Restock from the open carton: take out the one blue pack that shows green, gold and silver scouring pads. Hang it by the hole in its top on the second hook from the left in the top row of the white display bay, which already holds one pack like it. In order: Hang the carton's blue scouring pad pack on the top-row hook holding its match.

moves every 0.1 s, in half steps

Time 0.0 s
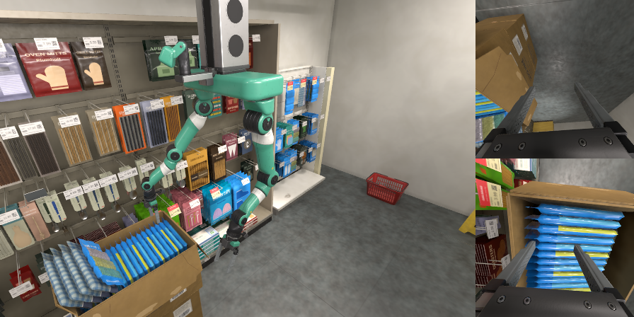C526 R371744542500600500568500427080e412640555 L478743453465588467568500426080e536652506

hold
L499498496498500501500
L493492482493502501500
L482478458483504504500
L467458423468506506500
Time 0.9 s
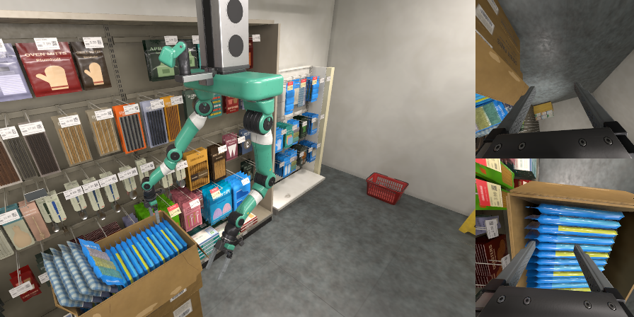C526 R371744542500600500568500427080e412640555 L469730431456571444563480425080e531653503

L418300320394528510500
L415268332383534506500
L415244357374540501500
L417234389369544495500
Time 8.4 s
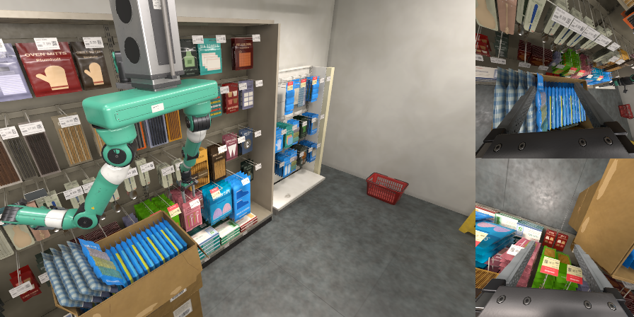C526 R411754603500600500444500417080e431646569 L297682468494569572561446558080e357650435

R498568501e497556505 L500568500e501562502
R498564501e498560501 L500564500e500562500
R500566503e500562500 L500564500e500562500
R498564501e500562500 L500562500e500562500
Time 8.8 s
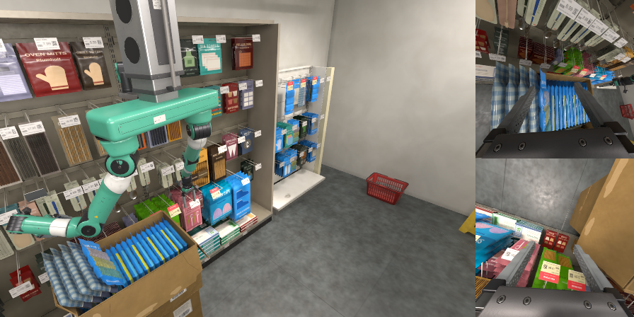C526 R411764603500600501444500417080e430655570 L297692468494569572561446558080e357660435

R498566501e502562499 L500562500e500562500
R498562501e500562500 L500560500e500562500
R498562501e500562500 L500560500e500562500
R500564503e500562500 L500562500e500562500
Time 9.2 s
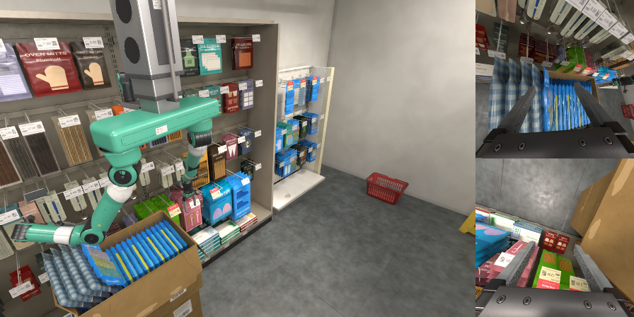C526 R410774603500600500444500417080e430665570 L297702468494569572561446558080e357670435

R500566503e502562499 L500564500e500562500
R501566502e502562499 L500564500e500562500
R500560500e503566495 L500558500e500560500
R500548500e516586470 L500546500e497556500
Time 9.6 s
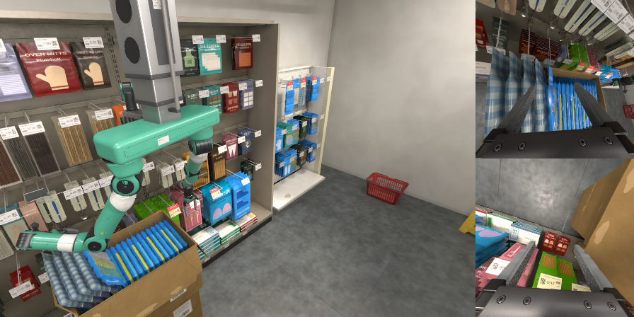C526 R411784603500600501444500417080e430675570 L297712468494569572561446558080e357680435

R498532501e516568470 L500530500e497540500
Re513544475
hold
hold
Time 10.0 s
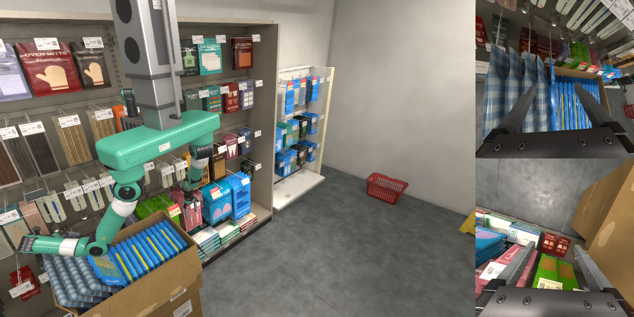C526 R410788604500600500444500417080e432684566 L297716468494569572561446558080e357685435

hold
R496508498505502503500 L497506505499502498460
R492514497512506508500 L494510511497504497460
R488516492522510513500 L489516518493506495460
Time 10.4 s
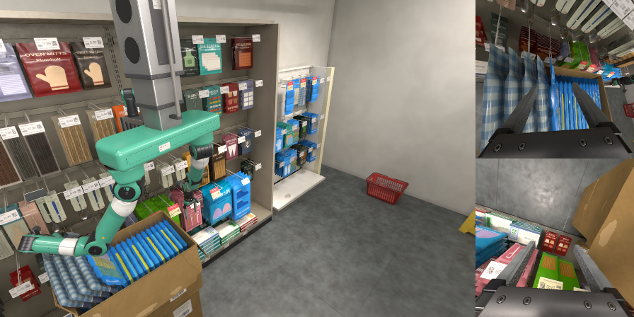C526 R410789603498600503443502418080e433685564 L296717469496570571561445557064e356685435

R485514486527512519500 L484522522491506492460
R486502481534514524500 L481528530488508489463
R486486475535516528500 L476534537487510488500
R490466467535516531500 L478544545487510488500
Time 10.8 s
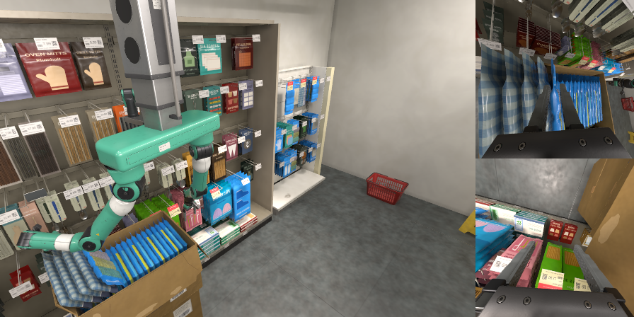C526 R408789600487597521436508424080e442694548 L293721474503574567561445558020e351681438

R494444460534516534500 L484554551488510489500
R500422455533516535500 L492562555
R505402451533516535500 L500564555495504497500
R506386449531514536500 L505562551
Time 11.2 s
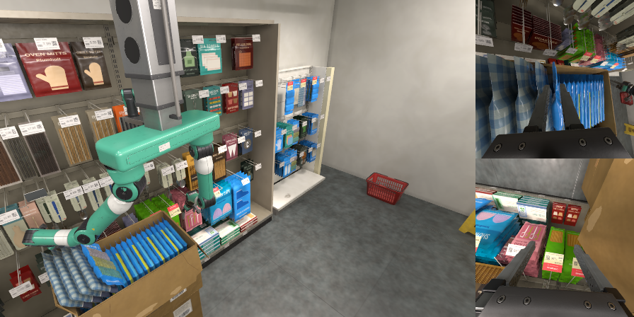C526 R408777593472588539428508431080e455698526 L292731482509577564561445557020e345676443

R509374450529512536500 L505558549
R511372451525510534500 L504550541
R510378457522508531500 L505544536
R510394465518506527500 L502534527
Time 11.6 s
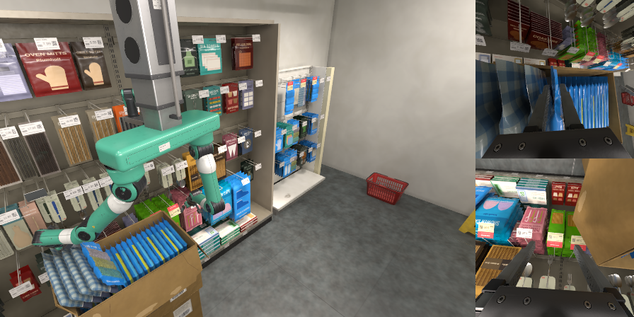C526 R409757586460576552423503436080e469695509 L292738489509577563561445558020e344676446

R508412472514504522500 L503526521
R504442483 L501516513
hold
hold
